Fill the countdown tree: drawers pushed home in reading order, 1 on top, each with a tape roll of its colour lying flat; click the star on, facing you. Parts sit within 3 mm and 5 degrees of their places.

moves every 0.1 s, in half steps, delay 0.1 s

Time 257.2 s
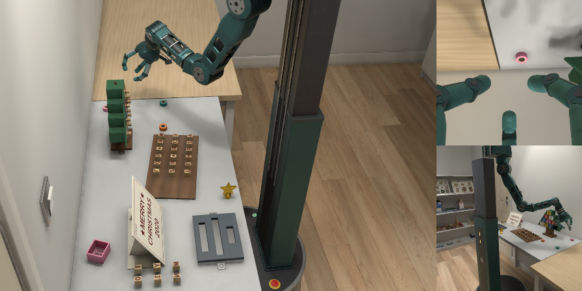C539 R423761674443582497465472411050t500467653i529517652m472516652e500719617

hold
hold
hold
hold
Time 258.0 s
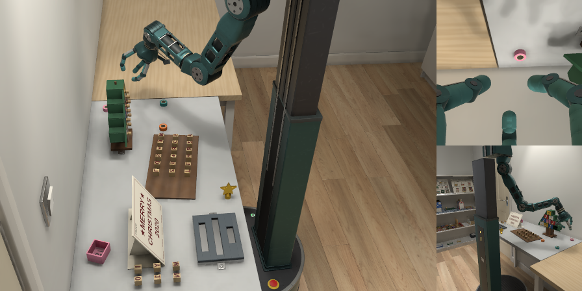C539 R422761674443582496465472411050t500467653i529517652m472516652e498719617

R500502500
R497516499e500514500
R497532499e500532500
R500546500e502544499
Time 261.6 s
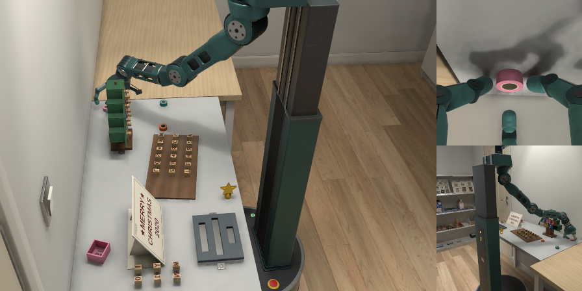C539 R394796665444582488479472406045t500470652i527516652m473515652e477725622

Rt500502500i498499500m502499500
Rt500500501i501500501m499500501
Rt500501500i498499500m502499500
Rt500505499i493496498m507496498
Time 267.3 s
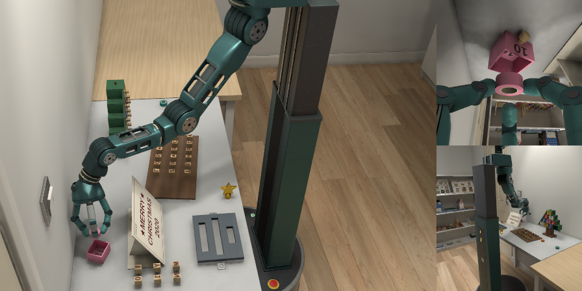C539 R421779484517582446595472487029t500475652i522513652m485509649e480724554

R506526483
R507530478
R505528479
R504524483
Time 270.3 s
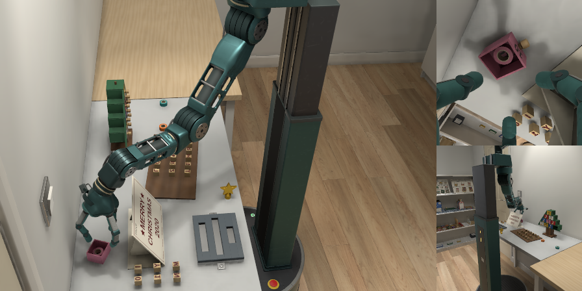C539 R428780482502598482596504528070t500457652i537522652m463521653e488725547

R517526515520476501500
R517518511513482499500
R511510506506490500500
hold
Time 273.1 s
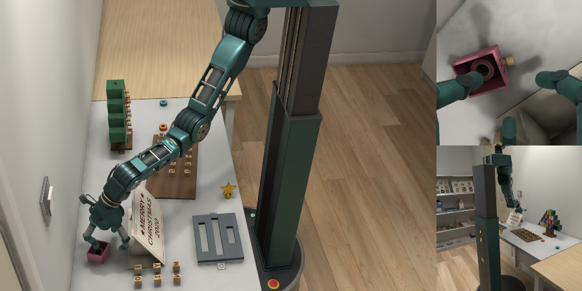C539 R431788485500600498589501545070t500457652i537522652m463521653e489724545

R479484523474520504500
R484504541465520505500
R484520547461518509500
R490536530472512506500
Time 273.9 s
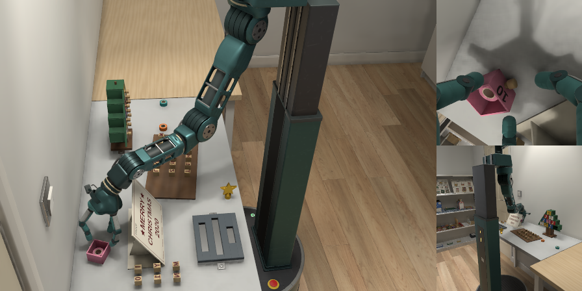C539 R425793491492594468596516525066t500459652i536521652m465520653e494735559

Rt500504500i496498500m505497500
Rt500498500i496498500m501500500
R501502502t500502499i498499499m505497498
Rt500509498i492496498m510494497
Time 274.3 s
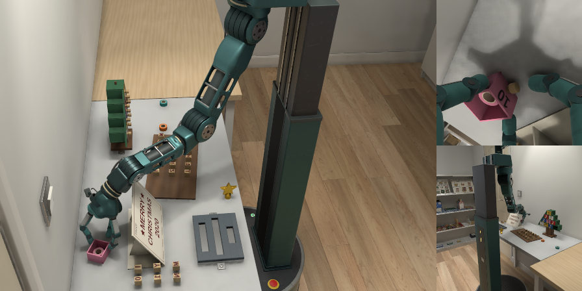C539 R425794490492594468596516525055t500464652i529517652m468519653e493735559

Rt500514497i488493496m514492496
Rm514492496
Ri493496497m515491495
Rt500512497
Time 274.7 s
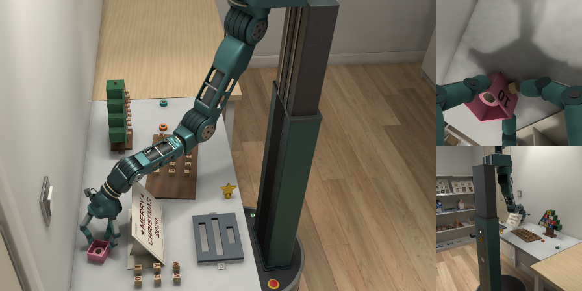C539 R425795490492594468596517525045t500465652i519511649m469518652e493735559

Ri499499500
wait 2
R500482500
R500462500
R500438496
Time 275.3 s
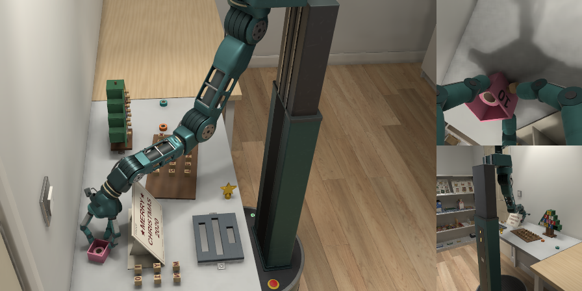C539 R425793490492594468596516525042t500466652i516509648m469518652e494735559

R505422490
R508404482
R514390475500498500500
R517384472500496500500
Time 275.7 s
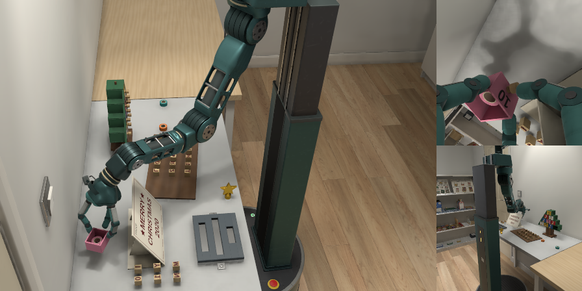C539 R426777488492594468596517524042t500466652i516509648m469518652e494735558

R519386471500496500500
R518402476500496500500
R516422481
R508454488
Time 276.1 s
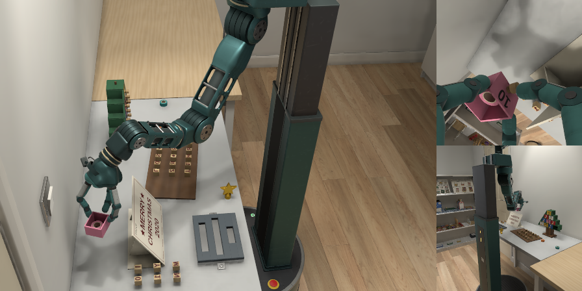C539 R430754483492594467595518527042t500466652i516509648m469518652e491730551

hold
hold
hold
hold
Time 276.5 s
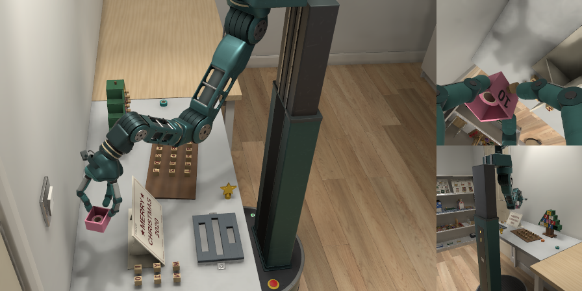C539 R431748481492594467595517527042t500466652i516509648m469518652e490728549

B497500494
B492500484
B485500470
R503496503 B479501458
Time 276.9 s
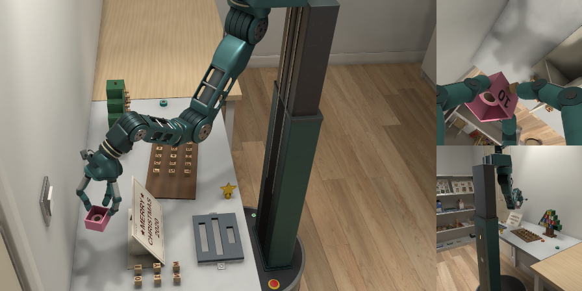C539 R430749483492594467595517526042t500466652i516509648m469518652e491728550

B474501446
R502498504 B469502436
R499500503 B465503428
B462503422
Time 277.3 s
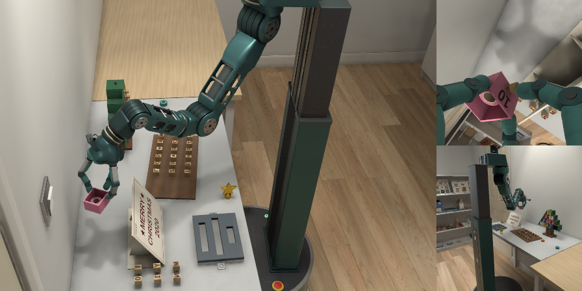C539 R427748501488594469598517513042t500466652i516509648m469518652e496728559

B460504419
B458504416
Rm514491496 B457504417
B458504420
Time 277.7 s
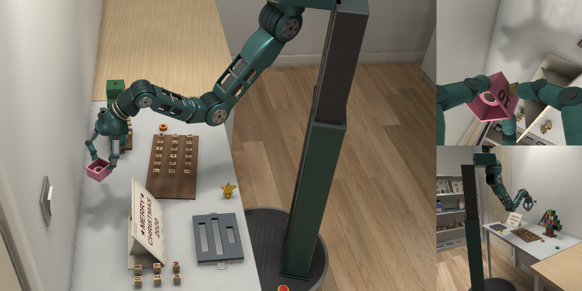C539 R426748533481594472598517490042t500466652i516509648m469518652e506728573

B460504422
B462504427
B465504435
Rt500510496i501501500m513491495 B469503444
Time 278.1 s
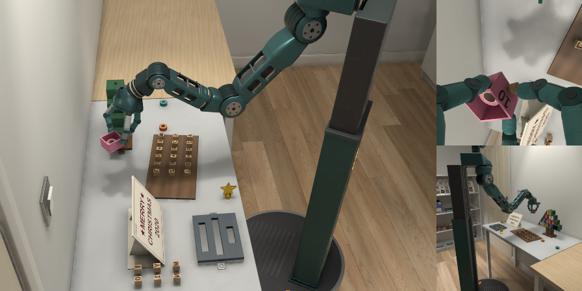C539 R431748560475594477594517470042t500466652i516509648m469518653e520728584

Rt500510497m513492496 B474503455
R499500497m513492496 B480502465
Rt500511497m514491495 B486502475
R496502498i499500500m514491495 B492502486
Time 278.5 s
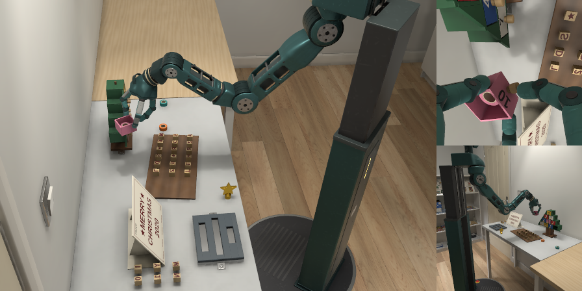C539 R441748582472594482587517454043t500466652i517510648m469518653e530728589

R496502498m514491495
Rm514491495
Rm514491495
hold
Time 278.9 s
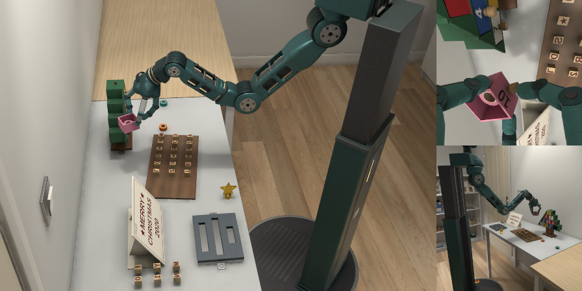C539 R442748584471594482586517452043t500466652i516509648m469518653e532728590

hold
hold
hold
hold
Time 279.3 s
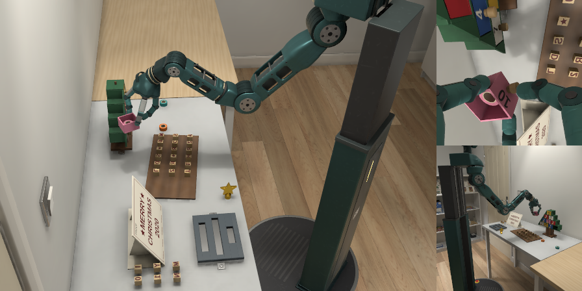C539 R442748584471594482586517452043t500466652i516509648m469518653e532728590

hold
hold
B500500500 E505500
E523500
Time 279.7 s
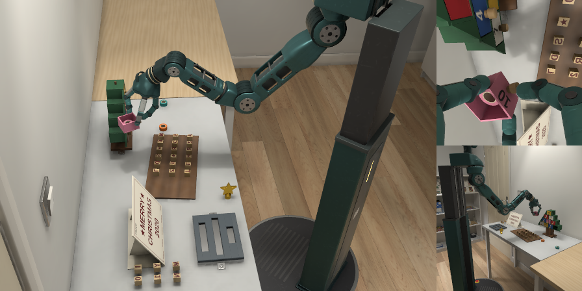C539 R442748584471594482586517452043t500466652i516509648m469518653e532728590

E553500
E587500
E616500
E636500
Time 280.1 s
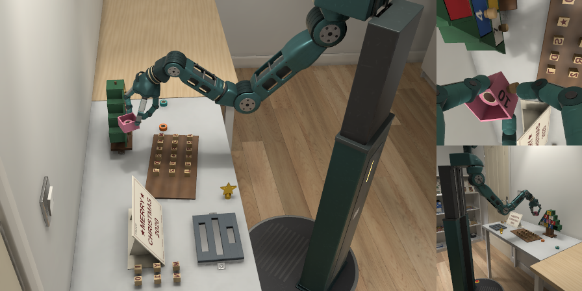C539 R442748584471594482586517452043t500466652i516509648m469518653e532728590

E644500
E639500
E622500
E594500
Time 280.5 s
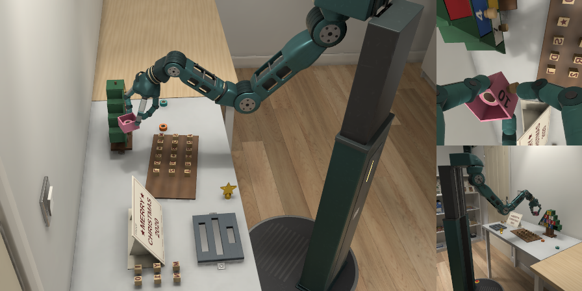C539 R442748584471594482586517452043t500466652i516509648m469518653e532728590

E558500
hold
hold
hold
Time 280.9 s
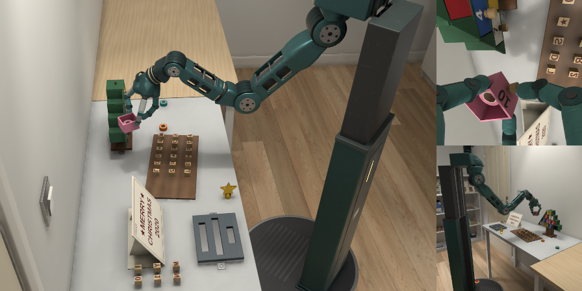C539 R442748584471594482586517452043t500466652i516509648m469518653e532728590

hold
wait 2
R515504511
R529508527500502500500
R544514542500506500500
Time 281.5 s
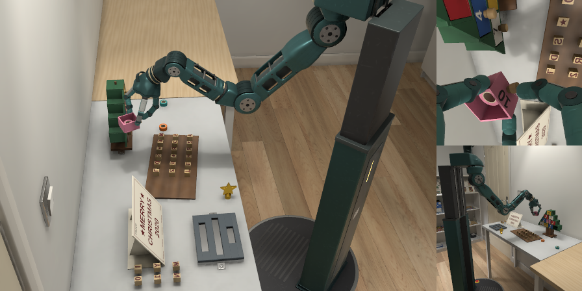C539 R443748585471594482586517452043t500466652i516509648m469518653e532729590

R551520556500508500500
R550530578500516500500
R543540598500522500500
R527546609500528500500
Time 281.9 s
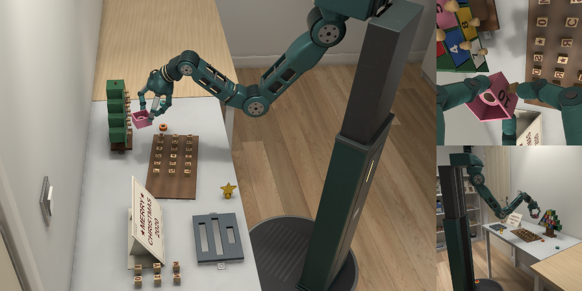C539 R453753597470594485582517446043t500466652i516509648m469518653e541735595

R511550612500530500500
R499554610500532498500
R487554609500532500500t500512496m514490495
R475548599500528502500m514490495
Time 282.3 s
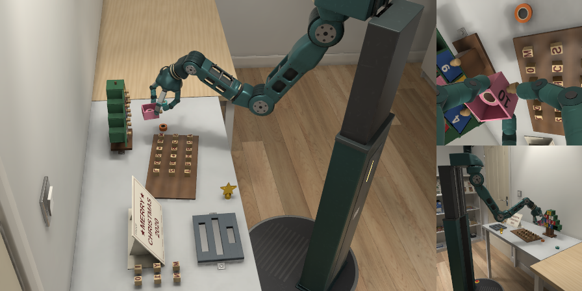C539 R456764621468594491569517429043t500466652i516509648m469518653e547738602

R466542586502524504500m514490495
R459526556500518510500m514490495
R455512528499510516500m514490495
R460502508m514490495
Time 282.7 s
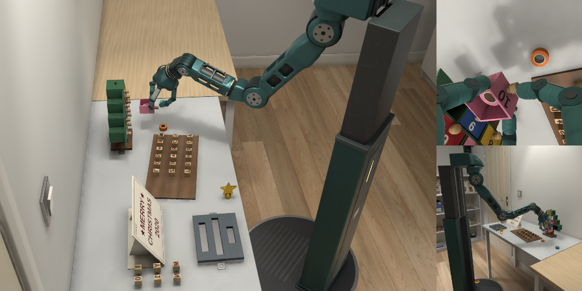C539 R449773639464593496555518418042t500466652i516509648m469518653e542734608

R470496499m514490495
R484496497m514490495
R494498498m514490495
Rm514490495
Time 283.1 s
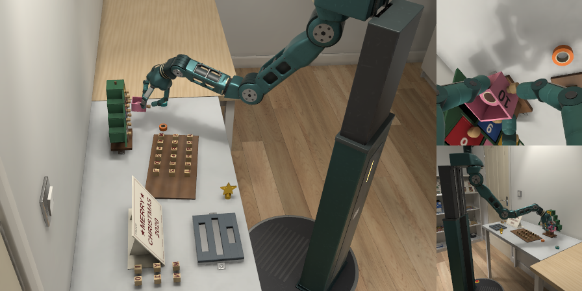C539 R443773640459591496553520417042t500466652i516509648m469518653e538732608

Rm514490495
R500500498500502502500m514490495
R494506494501506512500m514490495
R488510491501510518500m514490495
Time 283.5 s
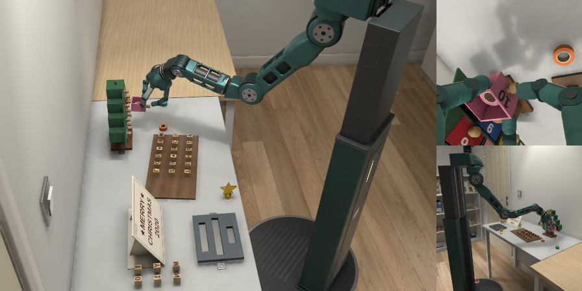C539 R443773640459591497552521417042t500466652i516509648m469518653e538732608

R490508492501508514500m514490495
R492504496m514490495
R494504496m514490495
R494504496500498498500m514490495
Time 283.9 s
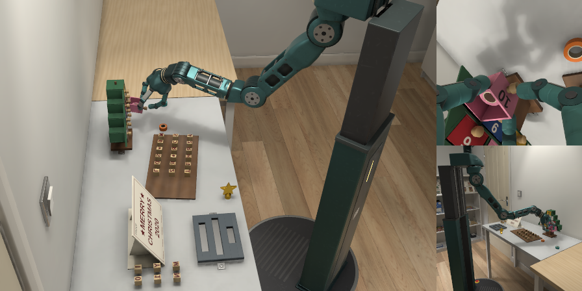C539 R440774639450587499546525415042t500466652i516509648m469518653e540733606

R490500498500494492500m514490495
R484490505499490486500m514490495
R478486507501488482500m514490495
R474488505501486482500m514490495
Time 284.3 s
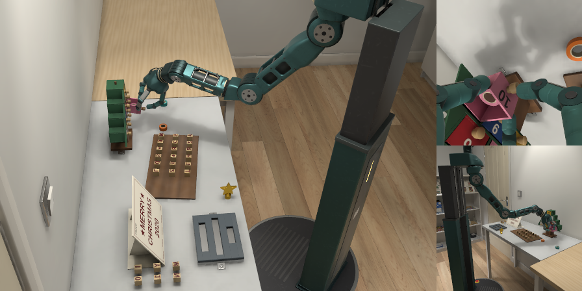C539 R438774639455589497550523417042t500466652i516509648m469518653e536730608

R474490503501490488500m514490495
R480492501502496492500m514490495
R488496499m514490495
hold
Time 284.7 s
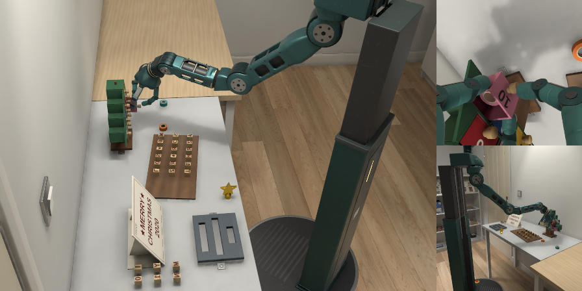C539 R433772639465594495558518421042t500466652i516509648m469518653e528722610

hold
hold
Rt500509498m511493497
Rt500503499m504497499
Rt500499500m499500500
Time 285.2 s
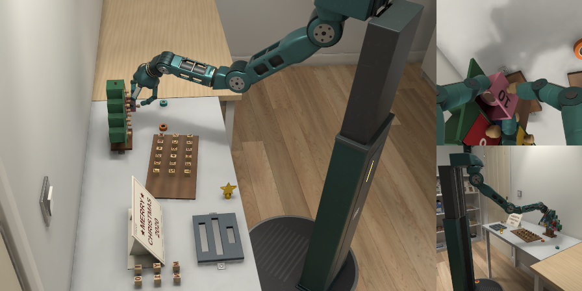C539 R433772639465594496558518421043t500466652i516509648m469518653e527721610

Rt500499500i501501500
Rt500499500i502501500m499501500
Rt500498500i503502501m499501500
Rt500495500i508505502m496503500
Rt500492500i516509503m494504500
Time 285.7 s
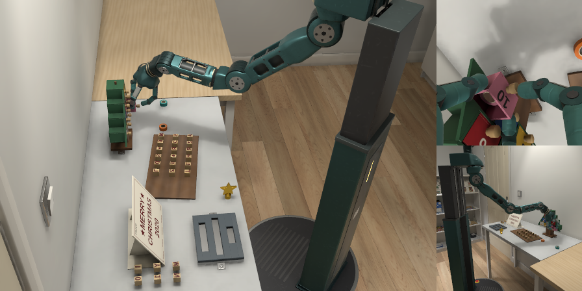C539 R433772639465594496558518421048t500463652i518510648m467519653e527721610

Rt500495500i515509503m496502500
Rt500499500i511506502m499500500
R504500502i506503501
R516504501498504500500
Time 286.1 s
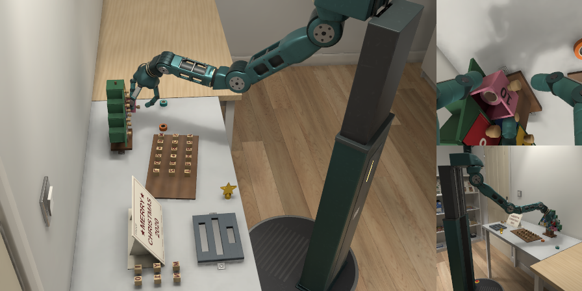C539 R433772639465594496558518421068t500457652i534519652m462522653e527721610

R530508503494512498500i502501500
R545520510490526498500
R553532519486540497500
R547534524484550495500
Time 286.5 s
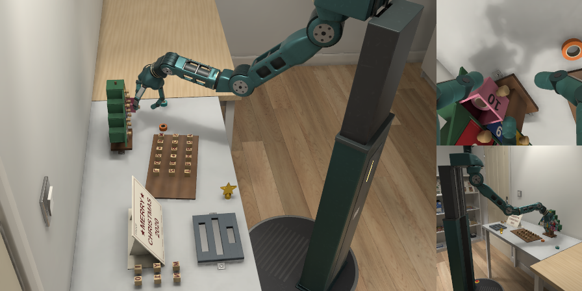C539 R439774640465594495550514415069t500457652i536521652m463522653e531726610

R533524526482550495500
R515514521486538497500
R497506514492526496500
R482496505
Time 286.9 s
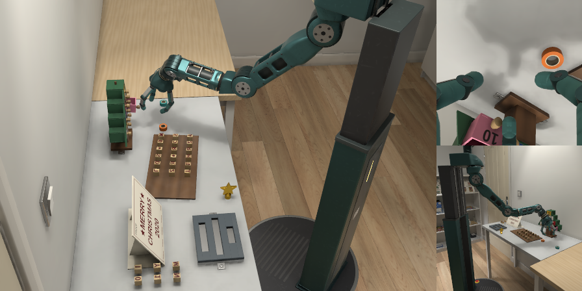C539 R446779645466594495519502402069t500457652i537521652m463522653e532726611

R472488499
R468490496500500500500
R470496493
R476498495
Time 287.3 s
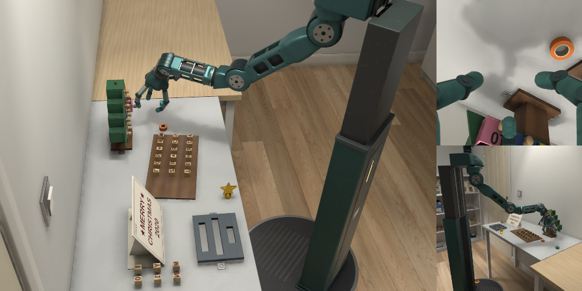C539 R441778646467594496513500401069t500457652i537521652m463522653e526720612

R484498499
R490498500
R494500500
hold
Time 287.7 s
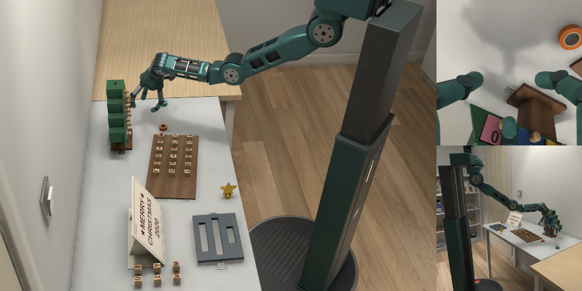C539 R437778645467594496513500401069t500457652i537521652m463521653e522715612

R498500498
hold
Rm498501499
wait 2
R508500502
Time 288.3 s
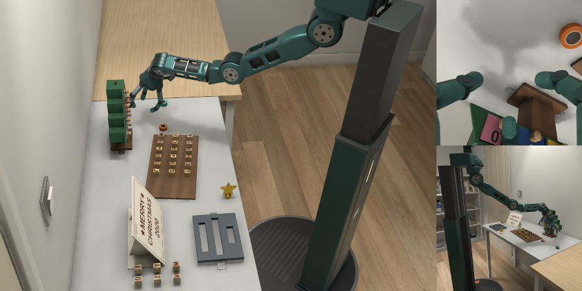C539 R437778645467594496513500401068t500457652i537521652m464521652e521714612

R516500503t500503500i498499500m501500501
R530502501496506502500t500508500i493496500m507496501
R540500494488514505500t500512500i490494500m510494500
R549502474475534511500t500512500i490494500m510494500
